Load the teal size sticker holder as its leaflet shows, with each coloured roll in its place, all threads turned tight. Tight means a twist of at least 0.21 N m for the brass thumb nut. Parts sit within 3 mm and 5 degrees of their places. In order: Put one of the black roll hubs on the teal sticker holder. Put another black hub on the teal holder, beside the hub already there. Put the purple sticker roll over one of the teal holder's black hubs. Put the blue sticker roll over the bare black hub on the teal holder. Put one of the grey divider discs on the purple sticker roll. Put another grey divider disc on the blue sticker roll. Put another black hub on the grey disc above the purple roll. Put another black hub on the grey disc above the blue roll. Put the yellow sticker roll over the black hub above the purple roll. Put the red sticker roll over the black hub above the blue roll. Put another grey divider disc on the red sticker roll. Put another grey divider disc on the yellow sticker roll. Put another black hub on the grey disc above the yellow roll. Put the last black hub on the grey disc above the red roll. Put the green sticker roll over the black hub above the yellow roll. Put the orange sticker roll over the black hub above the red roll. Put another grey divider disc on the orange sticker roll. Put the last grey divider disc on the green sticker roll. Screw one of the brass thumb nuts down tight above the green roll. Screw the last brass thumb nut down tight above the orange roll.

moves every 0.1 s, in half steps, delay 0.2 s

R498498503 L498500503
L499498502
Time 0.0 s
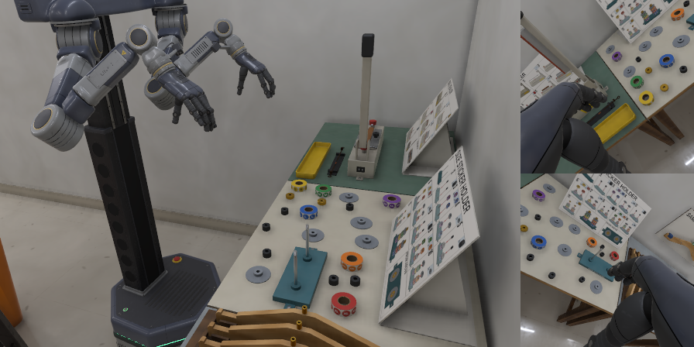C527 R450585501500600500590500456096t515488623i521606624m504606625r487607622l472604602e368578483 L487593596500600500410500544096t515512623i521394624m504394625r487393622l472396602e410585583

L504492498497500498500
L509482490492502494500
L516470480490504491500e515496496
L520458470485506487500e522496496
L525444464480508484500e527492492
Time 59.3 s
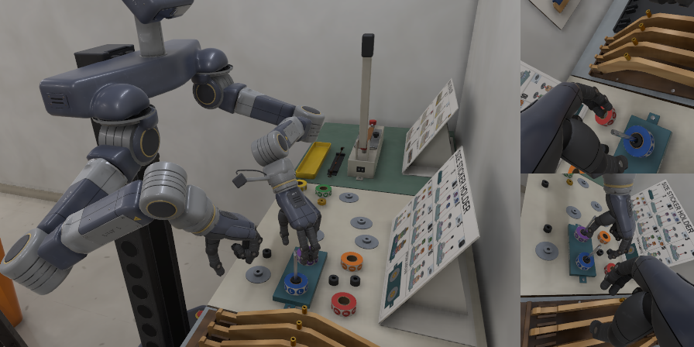C527 R479622402501600500579499562044t515517624i524576625m506576625r490540566l479539559e394608391 L511637436500600499445501584066t515494624i524413626m506413626r490460563l478461557e527598532

L538488598500472500500r500500502e512504571
L543496604500470500500e510504582
L544504602500468500500e503510582
L544512595502466501500e496516577
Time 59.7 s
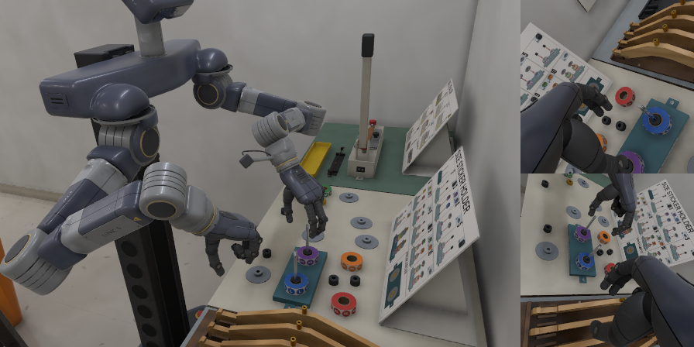C527 R479622402501600500579499562044t515517624i524576625m506576625r490540566l479539559e394608391 L518633454500600499430501571065t515493624i524413626m506413626r490460565l479461559e529599548

L543514587502468501500e491516571
L535510574503474499500e490512558
L525506556501480498500e493506546
L513502531e496502524
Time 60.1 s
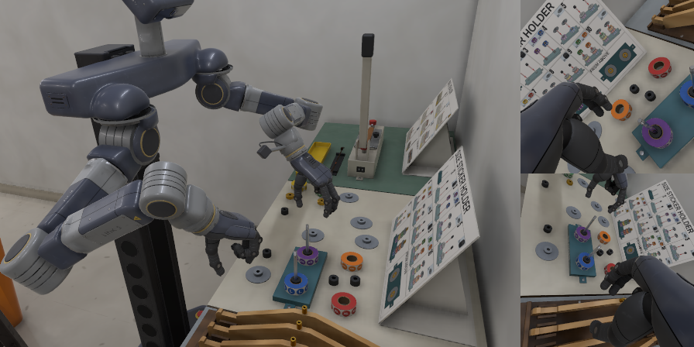C527 R479622402501600500579499562044t515517624i524576625m506576625r490540566l479539559e394608391 L527635474500600499415501552065t515493624i524413626m506413626r490460566l479461559e527603563

hold
hold
L499500502
hold
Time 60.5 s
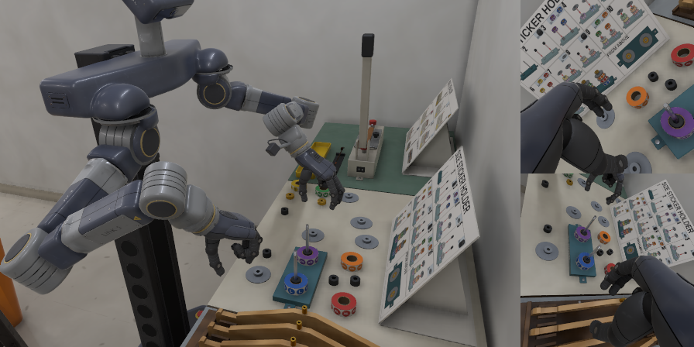C527 R479622402501600500579499562044t515517624i524576625m506576625r490540566l479539559e394608391 L530636480501600499412501547065t515493624i524413626m506413626r490460566l479461559e527603566

Lt500502500i498497500m500505498
Lt500508500i496491500m499519490
Lt500514500i494487500m499539470
Lt501516499i494486499m500537455
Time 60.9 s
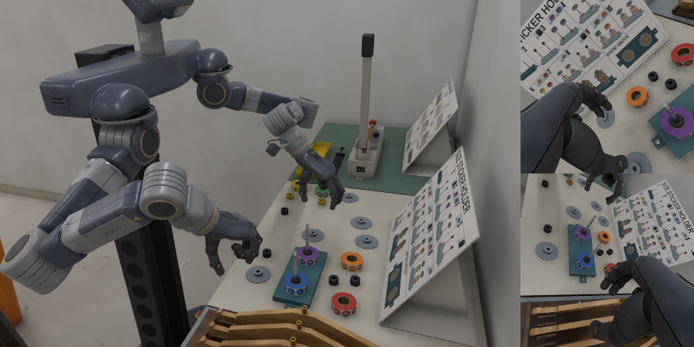C527 R479622402501600500579499562044t515517624i524576625m506576625r490540566l479539559e394608391 L530636480501600500412501547065t515495625i522410626m506420623r490460566l479461559e527603566

Lt501512498i495490498m501522461
hold
Lt500502499m501501492
hold
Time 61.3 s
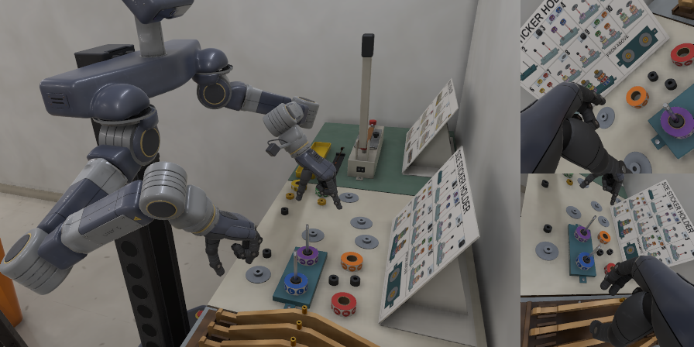C527 R479622402501600500579499562044t515517624i524576625m506576625r490540566l479539559e394608391 L530636480501600500412501547071t516511623i516395624m506456577r490460566l479461559e527603566

L499500504500498500500t499491501i499504501
L510508521499494502500t499485501i499511502
L520518542501490503500t500484497i500511501
L529526561502488501500t500486491i500513496
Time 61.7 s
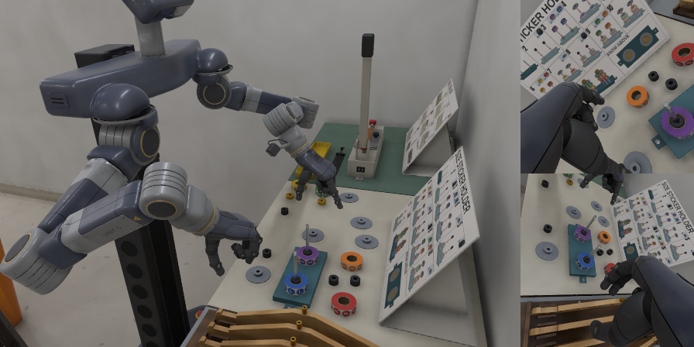C527 R479622401501600500579499562044t515517624i524576625m506576625r490540566l479539559e394608391 L531637481500600500411500545061t515504624i515399625m506457574r490460566l479461559e526604568

L534532571500488500500t501486484i500511492e470514574
L537534573500490500500t501490486i501513483e464510579
L537534573500490500500t501490491i501511486e458510573
L539534575500488500500t500496496i501509490e455510571
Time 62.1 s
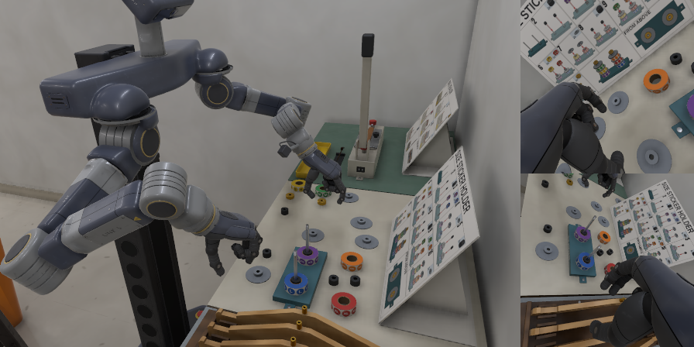C527 R479622402501600500579499562044t515517624i524576625m506576625r490540566l479539559e394608391 L538644495499600500407499537034t516486610i515417617m506457574r490460566l479461559e519607583

L539532575500488500500t500496498i500503497e453510562
L540532573500484500500t500499499e454510554
L540532573501482498500t500498500i500502500m500500499e455508549
L539532575501482498500t500499500m500499500e457504543
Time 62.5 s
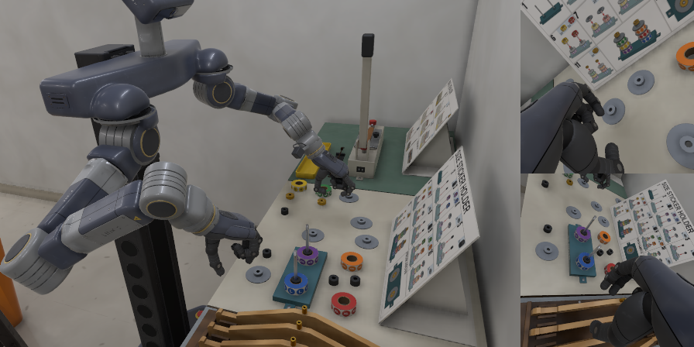C527 R479622402501600500579499562044t515517624i524576625m506576625r490540566l479539559e394608391 L546651511499600500404499528025t516480606i516425607m506457574r490460566l479461559e509609597

L537530573500482500500
L537530573500482500500m500500501
L537530573500484500500
L538528572500486500500e466500525
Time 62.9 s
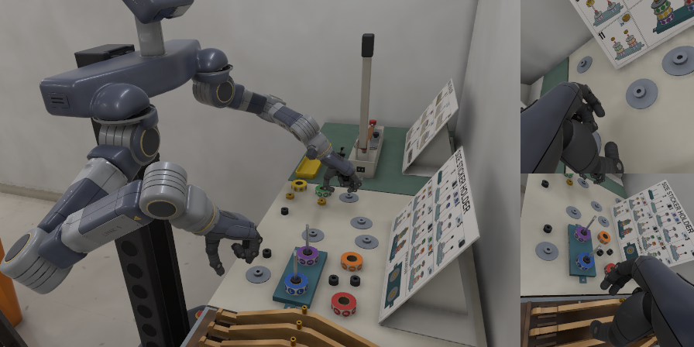C527 R479622402501600500579499562044t515517624i524576625m506576625r490540566l479539559e394608391 L555658527499600500401499515023t516479606i517427607m506456574r490460566l479461559e499611605

L535526570500486500500e473496523
L529522558501488498500e477498516
L521518543501492498500e484500509
L510508524
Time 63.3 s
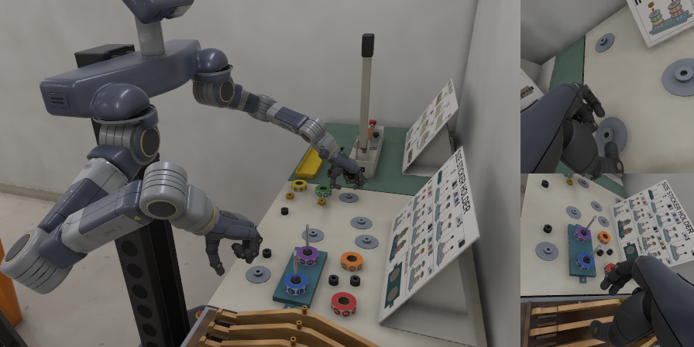C527 R479621402501600500579499562044t515517624i524576625m506576625r490540566l479539559e394608391 L562664542499600500400499504023t516479606i517427607m506456575r490460566l479461559e492611610

L502502508500498500500
hold
hold
hold
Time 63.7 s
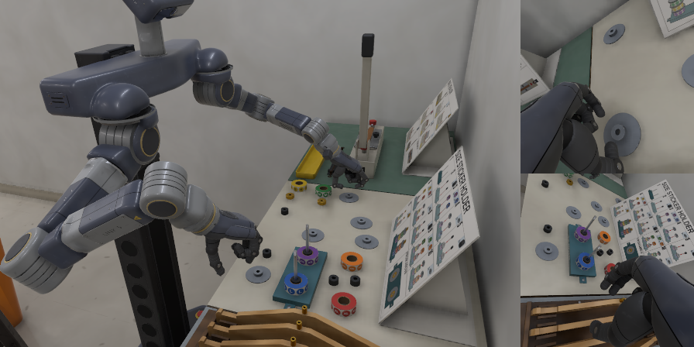C527 R479622402501600500579499562044t515517624i524576625m506576625r490540566l479539559e394608391 L564666545499600500400499503023t516479606i517427607m506456575r490460566l479461559e491611610

hold
L498498499
hold
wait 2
L499522502498500499500
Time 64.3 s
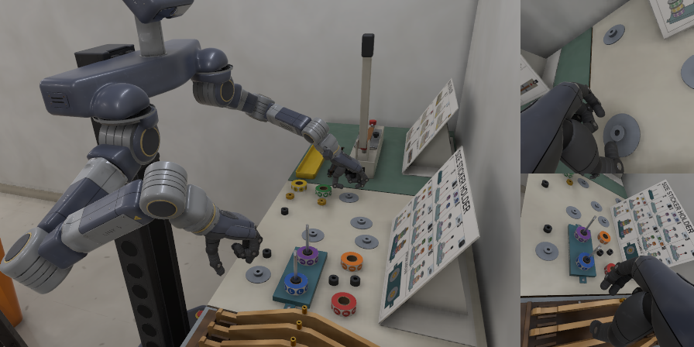C527 R479622402501600500579499562044t515517624i524576625m506576625r490540566l479539559e394608391 L564665545499600500400499503023t516479606i517427607m506456575r490460566l479461559e491611610

L499542504
L499540504
L499526502
L499516502
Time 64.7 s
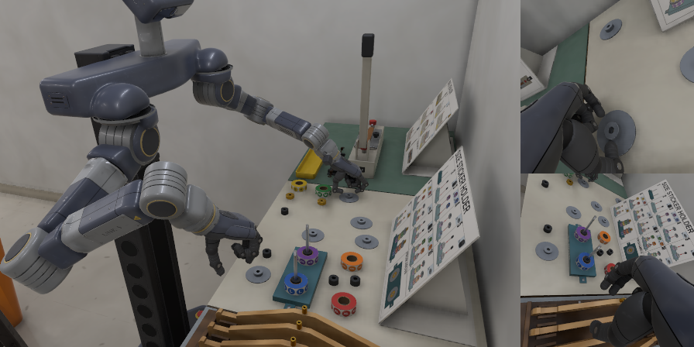C527 R479622402501600500579499562044t515517624i524576625m506576625r490540566l479539559e394608391 L564672545500600500400500503023t516479606i517427607m506456575r490460566l479461559e489614609

L499508502
hold
L497502501i500499501
hold
hold
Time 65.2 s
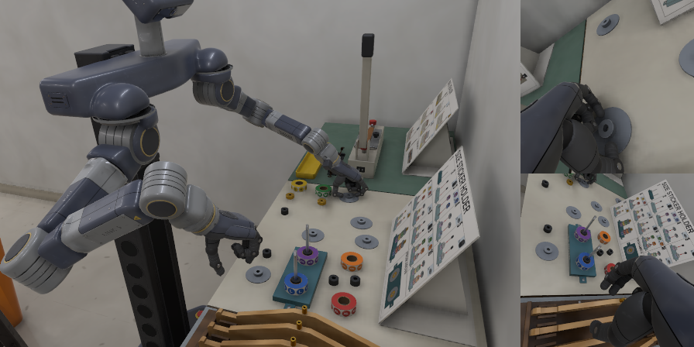C527 R479622402501600500579499562044t515517624i524576625m506576625r490540566l479539559e394608391 L564674545500600500400500503023t516479606i517427607m506456575r490460566l479461559e489615608

Lt501495500i500504501
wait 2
Li500505500
Lt500503500
Li501504500
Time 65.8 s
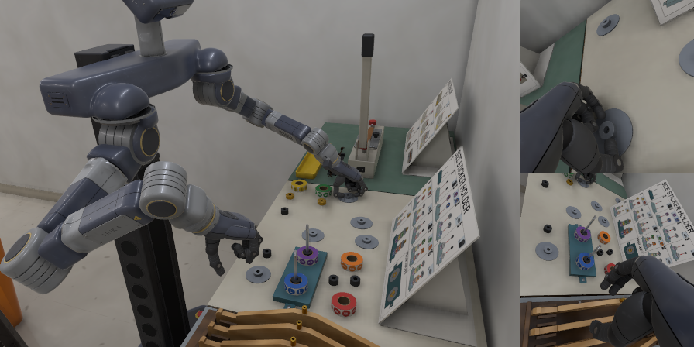C527 R479622402501600500579499562044t515517624i524576625m506576625r490540566l479539559e394608391 L564674545500600500400500503017t517475606i517431607m506456575r490460566l479461559e489615608

Li501504501
Li501504501
Li500504501
Li500504501
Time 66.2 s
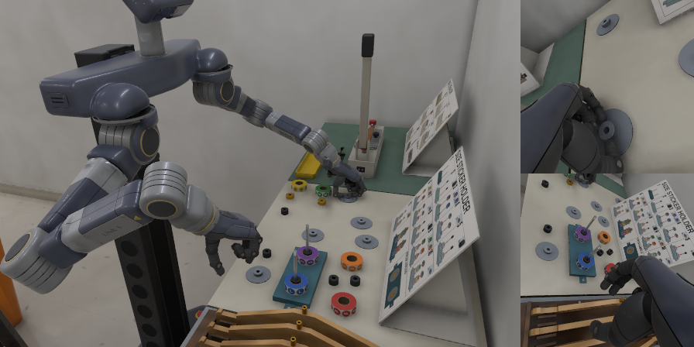C527 R479622402501600500579499562044t515517624i524576625m506576625r490540566l479539559e394608391 L564674545500600500400500503016t517478606i518436607m506457575r490460566l479461559e489615608

Li500504500
Li500504500
Li500502500
Lt500497500m500500499
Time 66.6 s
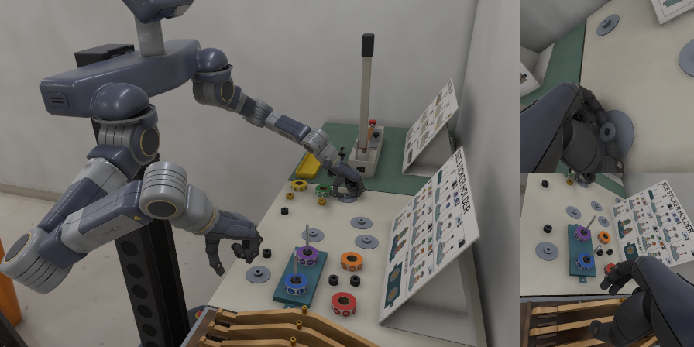C527 R479622402501600500579499562044t515517624i524576625m506576625r490540566l479539559e394608391 L564674545500600500400500503015t517478606i518441607m507457575r490460566l479461559e489615608

Lt500495499i500502499m500500497r500500498l500499498
Lt500493499i501504498r500500497l500500497
Lt500495498m500500497l501500497
Lt500495498i501507497m500500497r500500497l501500497
Lm500500497r500500497
